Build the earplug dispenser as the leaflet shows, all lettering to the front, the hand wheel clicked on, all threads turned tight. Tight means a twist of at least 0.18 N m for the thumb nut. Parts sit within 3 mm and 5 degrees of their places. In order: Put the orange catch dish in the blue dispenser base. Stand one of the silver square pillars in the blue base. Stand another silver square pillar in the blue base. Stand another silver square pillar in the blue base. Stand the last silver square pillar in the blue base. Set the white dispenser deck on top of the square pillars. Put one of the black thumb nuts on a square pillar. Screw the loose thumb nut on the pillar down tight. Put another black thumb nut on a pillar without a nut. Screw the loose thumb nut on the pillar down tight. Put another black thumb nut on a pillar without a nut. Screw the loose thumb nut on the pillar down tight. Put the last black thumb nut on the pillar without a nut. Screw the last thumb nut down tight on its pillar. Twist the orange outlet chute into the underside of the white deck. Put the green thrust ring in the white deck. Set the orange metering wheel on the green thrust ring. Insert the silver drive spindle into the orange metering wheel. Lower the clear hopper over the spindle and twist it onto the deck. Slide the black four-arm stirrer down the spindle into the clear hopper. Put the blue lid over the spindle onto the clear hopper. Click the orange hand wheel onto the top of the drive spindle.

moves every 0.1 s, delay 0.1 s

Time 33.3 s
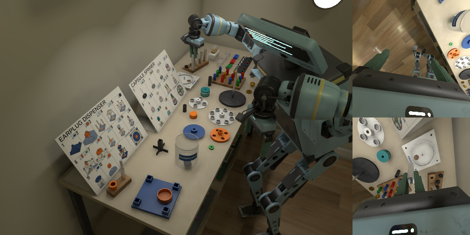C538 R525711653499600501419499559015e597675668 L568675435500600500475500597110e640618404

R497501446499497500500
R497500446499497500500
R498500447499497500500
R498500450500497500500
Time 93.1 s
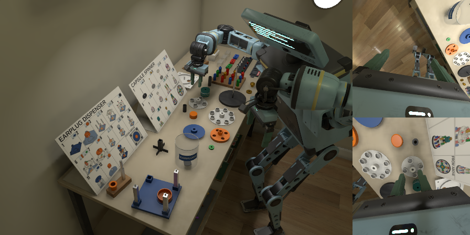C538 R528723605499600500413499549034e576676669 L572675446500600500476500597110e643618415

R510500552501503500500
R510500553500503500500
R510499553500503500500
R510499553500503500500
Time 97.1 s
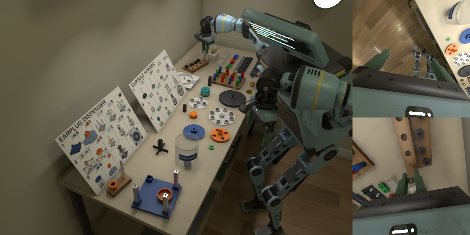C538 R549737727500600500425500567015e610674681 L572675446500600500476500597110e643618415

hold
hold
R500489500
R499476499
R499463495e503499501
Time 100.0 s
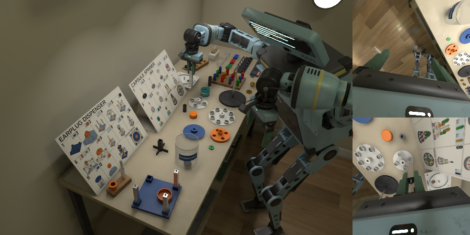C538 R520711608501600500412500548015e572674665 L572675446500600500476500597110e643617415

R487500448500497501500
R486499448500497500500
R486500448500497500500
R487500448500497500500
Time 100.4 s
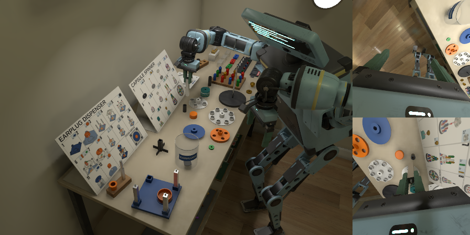C538 R514711583500600500410500543015e553673646 L572675446500600500476500597110e643618415

R487500448500497500500e474496458
R487499450499497501500
R489499456499498501500
R492500467
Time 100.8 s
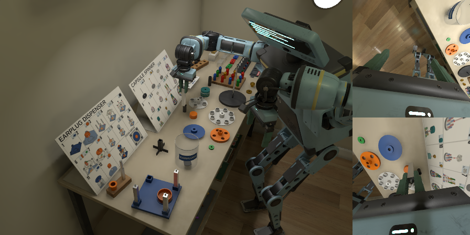C538 R509711563500600500408500540015e545672632 L572675446500600500476500597110e643618415

R495500479500499500500
R497500490
hold
hold
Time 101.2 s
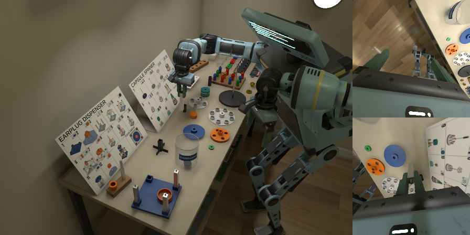C538 R507711555500600500408500539015e541672623 L572675446500600500476500597110e643618415

hold
B501501500
B504505500
B509511500
B514517500
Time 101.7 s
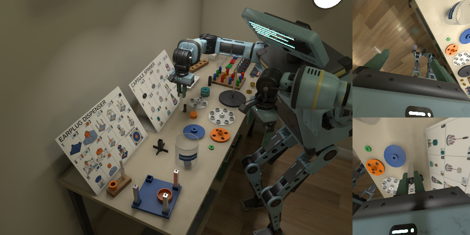C538 R507711555500600500408500539015e541672622 L572675446500600500476500597110e643618414

B518522500
B522526500
B525530500
B527533500
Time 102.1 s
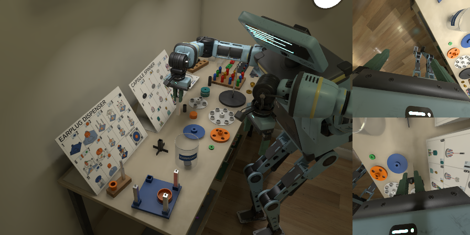C538 R502711544500600500408500539015e536672611 L567675435500600500476500597110e638618403

B528535500
B529536500
B530536500
B530535500
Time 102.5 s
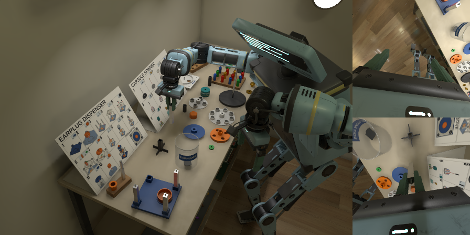C538 R493711524500600500408500539015e525672589 L557675415500600500476500597110e628618381

B528533500
B525531500
B522527500
B519523500
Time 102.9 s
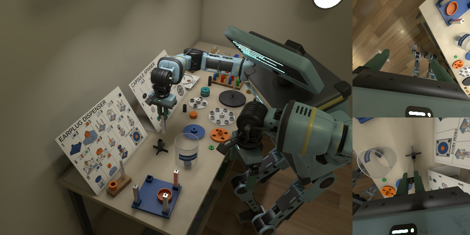C538 R485711509501600500408500539015e519672577 L550676400500600500476500597110e622618369

B515518500
B511513500
B506508500
hold
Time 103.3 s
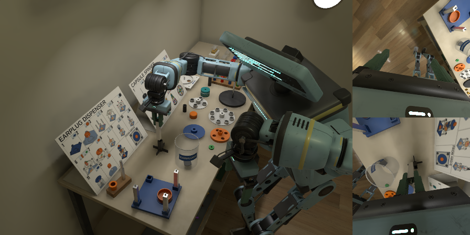C538 R480711500500600500408500539015e515672567 L545676390500600500476500597110e617618359

hold
hold
R500500500
hold
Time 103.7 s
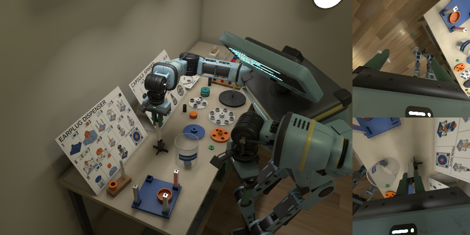C538 R481711499500600500408500539015e515672567 L545675390500600500476500597110e617618358

hold
hold
hold
R498500491
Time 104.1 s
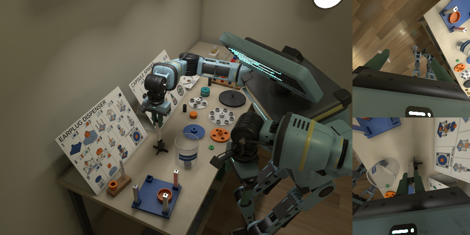C538 R481711499500600500408500539015e514672566 L545675390500600500476500597110e617618358

R495500480500499500500
R493500467500498500500
R490500458500497501500
R489501453500497501500
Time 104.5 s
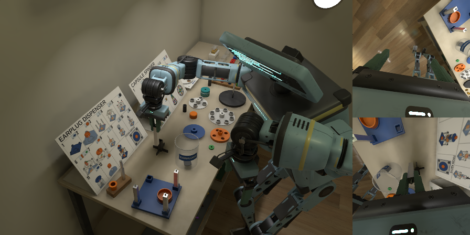C538 R478711489501600500407501537015e512672559 L545675390500600500476500597110e617618358

R489502453500497500500
R490506455500498500500
R491513458500498501500
R493522467500498501500
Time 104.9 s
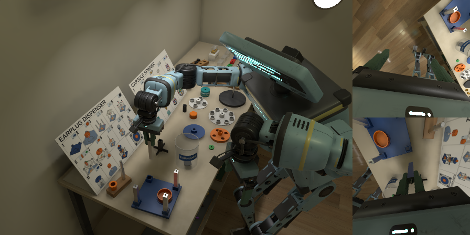C538 R474713469501600500406501534015e511671537 L545675390500600500476500597110e617618358

R494529476
R496525485499499501500
R498516491
R499507496
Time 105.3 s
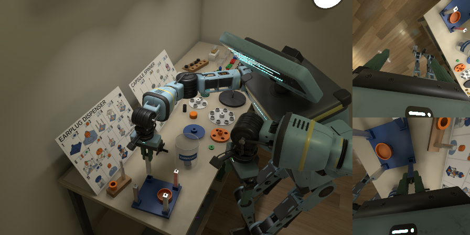C538 R472724459500600500405500532015e512676524 L545675390500600500476500597110e617618358

hold
R500500500
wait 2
R500504501
R501508501501500500500
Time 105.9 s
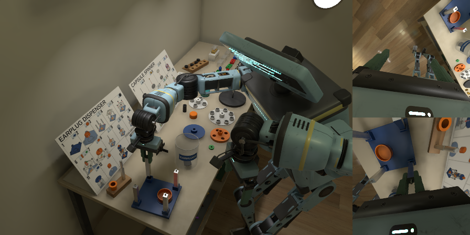C538 R472725459500600500405500532015e512676524 L545675390500600500476500597110e617618358

R501510501
R501508500
R500505500
hold
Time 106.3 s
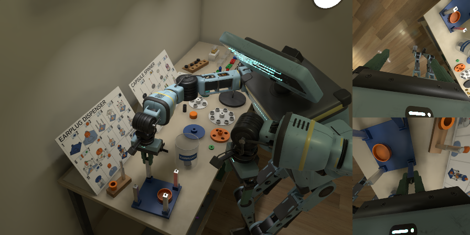C538 R472728459500600501405500532015e512678524 L545675390500600500476500597110e617618358

hold
hold
R500501500
R500503500
R500505500499501500500
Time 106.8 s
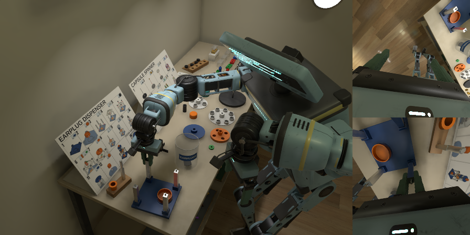C538 R472729459500600500405500532015e512678524 L545675390500600500476500597110e617618358

R500506500
R500506500
R500506500
R500505500
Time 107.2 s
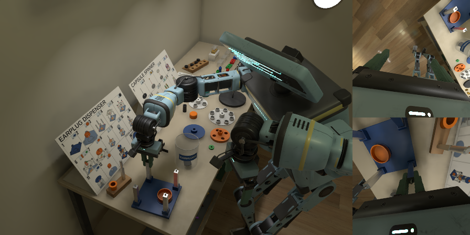C538 R472732459500600500405500532015e512680525 L545675390500600500476500597110e617618358

R500505500
R500506500
R500506500
R500505500
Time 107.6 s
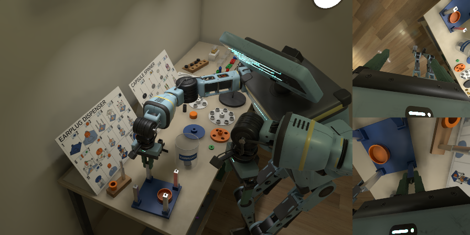C538 R472735459500600500405500532015e512681525 L545675390500600500476500597110e617618358

R500504500
R500500500
hold
hold
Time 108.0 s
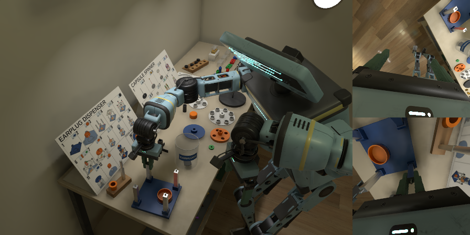C538 R472735459500600500405500532015e513681525 L545675390500600500476500597110e617618358

hold
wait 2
R500500500500500500513
hold
hold
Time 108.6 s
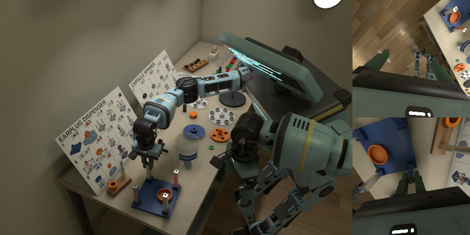C538 R472735459500600500405500532028e513681525 L545675390500600500476500597110e617618358

hold
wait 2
R500489500
R500476501
R501463504
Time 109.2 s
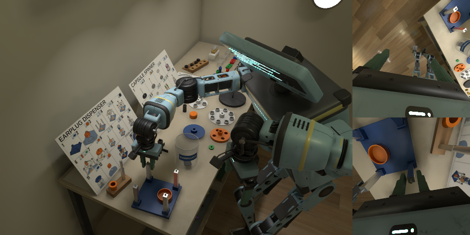C538 R472731459500600500405500532028e512679525 L545675390500600500476500597110e617618358

R503459511500499500500
R506470528500497500500
R509487544500496500500
R511498554500496499500
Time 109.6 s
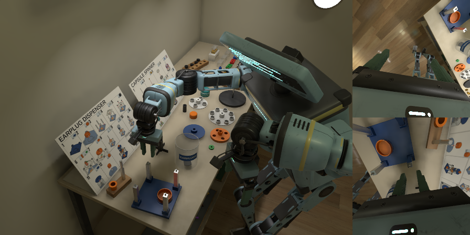C538 R473718465499600500405499530028e511673532 L545675389500600500476500597110e617618358

R512500554500496499500
R512500553500496499500
R512500553501496499500
R512500554501496499500
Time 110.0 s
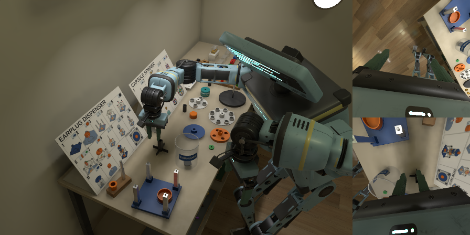C538 R478717488499600499403499525028e512675556 L545675390500600500476500597110e617618358

R512500554500496499500
R511500554500496499500
R511499553500495499503
R512499553500495500500
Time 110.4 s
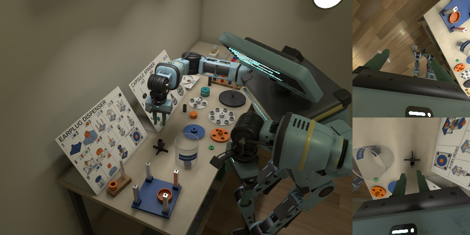C538 R483717514500600499402500518028e522676583 L545675390500600500476500597110e617618358

R512499553500496500500
R512499553501496499500
R512499553501496499500
R512499553500496500500e536495535
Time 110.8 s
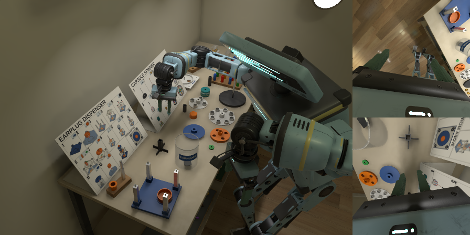C538 R487716534500600500401500512031e531676596 L545675390500600500476500597110e617618358

R511499553500496500500
R511499553500496499500
R511499553500496499500
R512499553500496500500
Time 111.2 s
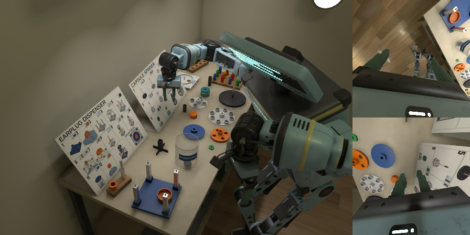C538 R492716557500600499400500506031e547675610 L545675390500600500476500597110e617618358

R512499553501496500500
R511499553501496500500
R511499553500496500500
R512499553500496500500
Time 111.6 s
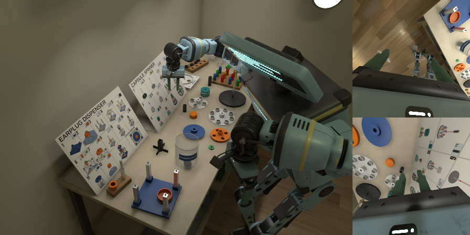C538 R497716580500600500400500499031e563674619 L545675390500600500476500597110e617618358

R512499553500496500500
R511499553500496500500
R511499553501496500503
R512499553501496500500e518500504
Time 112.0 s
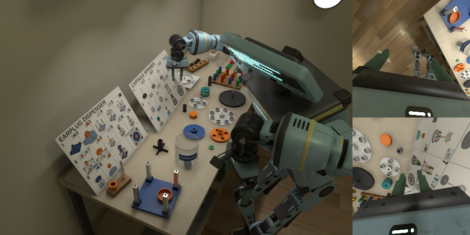C538 R502715603500600499400500493031e575672623 L545675390500600500476500597110e617618358

R512499553500495500500e515503503
R511499553500495500500
R511499552501496500500
R512500553501496500500
